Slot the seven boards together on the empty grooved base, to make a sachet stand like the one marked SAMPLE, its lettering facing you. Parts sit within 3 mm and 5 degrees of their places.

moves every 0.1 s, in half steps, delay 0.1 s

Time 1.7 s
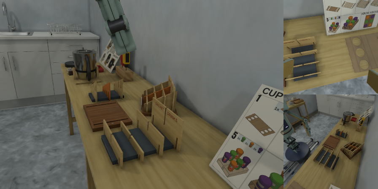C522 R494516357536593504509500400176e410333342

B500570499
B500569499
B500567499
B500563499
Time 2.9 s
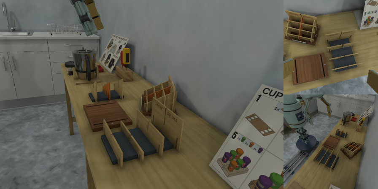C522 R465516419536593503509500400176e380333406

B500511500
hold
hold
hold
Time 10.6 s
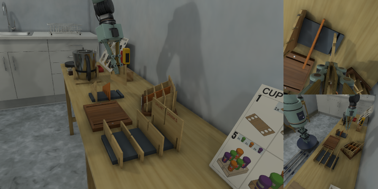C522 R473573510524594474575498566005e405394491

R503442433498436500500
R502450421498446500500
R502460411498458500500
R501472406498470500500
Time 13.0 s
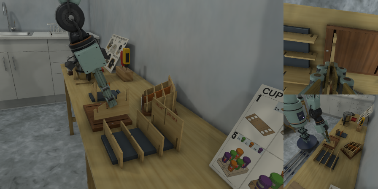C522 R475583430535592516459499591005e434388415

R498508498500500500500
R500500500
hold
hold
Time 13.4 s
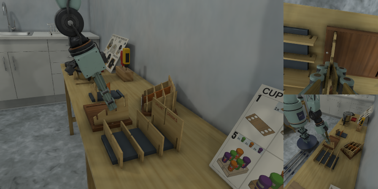C522 R475587429536592517458499591005e437391414

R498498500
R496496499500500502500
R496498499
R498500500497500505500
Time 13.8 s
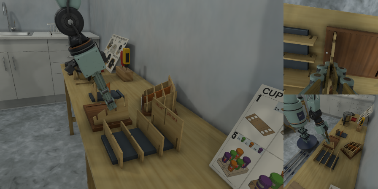C522 R474586429535592517458499591005e436391414

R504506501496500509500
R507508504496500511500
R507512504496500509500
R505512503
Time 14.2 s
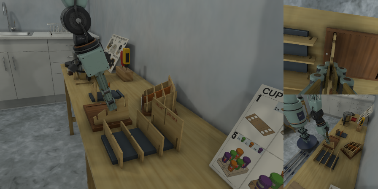C522 R475587430529594515458499591005e436390415

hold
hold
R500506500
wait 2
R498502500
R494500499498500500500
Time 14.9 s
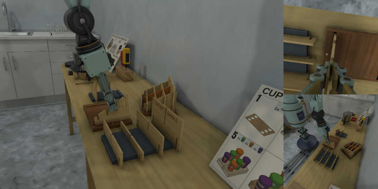C522 R476588430528595514458499591005e436391416

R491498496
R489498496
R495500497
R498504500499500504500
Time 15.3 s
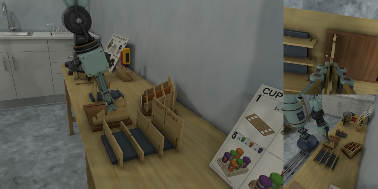C522 R474588429529595513458500591005e436390416

R502506502496500509500
R505506503496500509500
R505510505496500509500
R505510503496500507500
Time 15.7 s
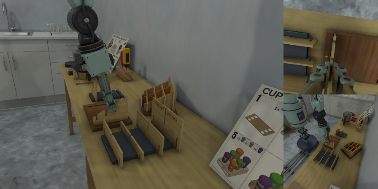C522 R475589430524596511458500591005e436391417

R504508503
R500504500500500498500
R500504500
hold
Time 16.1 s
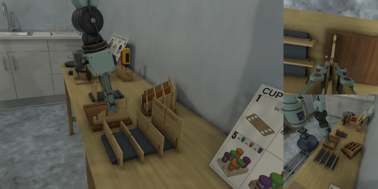C522 R476589430521597510458500591005e436392418

R500500500
hold
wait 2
R500500500500500500514
R500500500500500500510
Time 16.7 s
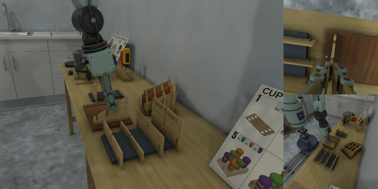C522 R476589430521597510458500591005e436391418

hold
hold
R500498500500500500514
R500482500
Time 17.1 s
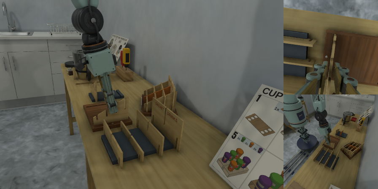C522 R476589430521597510458500591016e436391418

R500458500
R499434506500502498500
R496424511503506496500
R490432520503510495500
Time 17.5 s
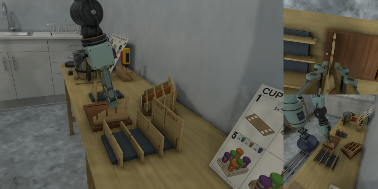C522 R476582430522597510458500591016e432384418

R484448527504514493500
R482464537502516490500
R479472543502518488500
R476478548502524488500
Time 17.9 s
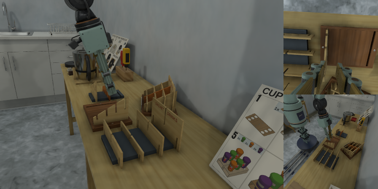C522 R473570436529595510467500594030e423374422

R475486552500528488500
R475492554500532488500
R473494554500536490500
R473498554498538489500
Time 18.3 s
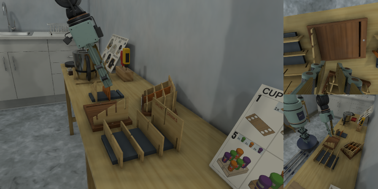C522 R468566446539592505487501599030e418372437

R472500556496538491500
R470500555496538491500
R471500553497536493500
R471502553497534495500
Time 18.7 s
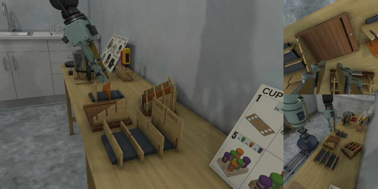C522 R462565458544589493515501599030e411373457

R473502554496532497500
R472502556498530500500
R473500554500528502500
R473500554500528502500
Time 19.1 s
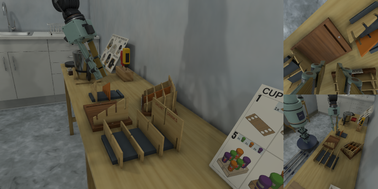C522 R456566469543588481537502593030e403375473

R473500554501526504500
R473500554503526505500
R476500550505528507500
R473502552507530507500
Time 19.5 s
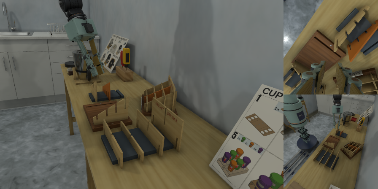C522 R450565480537589474555502584030e396376483

R473506552509532508500
R473512552509536508500
R474520550511544508500
R477536542511546506500
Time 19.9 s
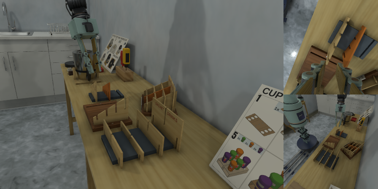C522 R445566491527592470573501568030e393378488

R483548535511544504500
R489552522507532504500
R496546507505516503500
R500530498
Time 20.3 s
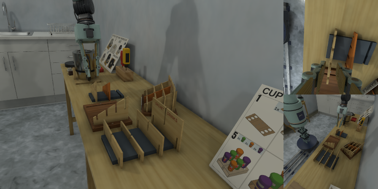C522 R440575499515594469590500543030e396387494

R502512498
hold
hold
R500518500
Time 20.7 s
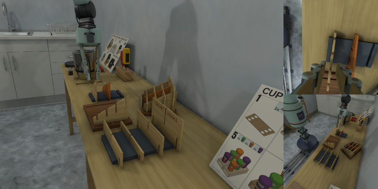C522 R440579499513594470591500542030e398389494

R500536500
R502552500500500498500
R502554500
R498544500
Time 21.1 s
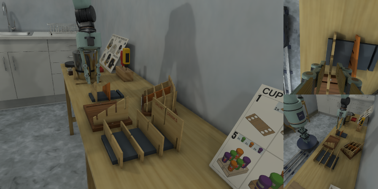C522 R441585499513594470591500542030e400395496

R500532500
R500516500
R500506500
hold
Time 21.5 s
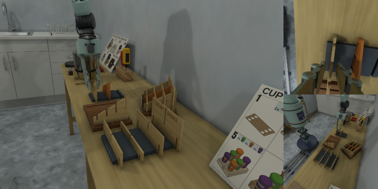C522 R441593499514594470591500542030e402401499

R498498500500500500471
R500500500
hold
hold
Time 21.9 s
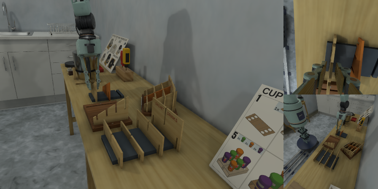C522 R440593499514594470591500542018e402401499

hold
hold
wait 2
R500476500
R500454498500498500500
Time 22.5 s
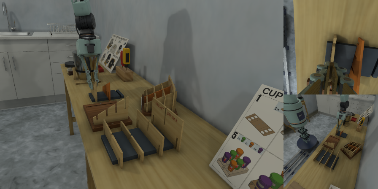C522 R440593499514594470591500542005e402401499

R507450487500486500500
R513464476500472500500
R516482471498462500500
R515490475498456498500
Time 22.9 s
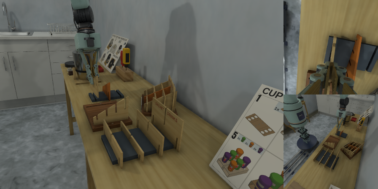C522 R442584497517595472586499551005e400392494

R515500476498458498500
R511502474498462498500
R511500474498464498500
R513498476500466498500
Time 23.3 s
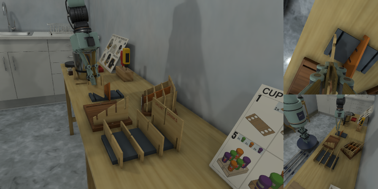C522 R445583492525594478569499572005e401389490

R513498476500468498500
R513500474498470500500
R513500476498470498500
R513500474498470498500
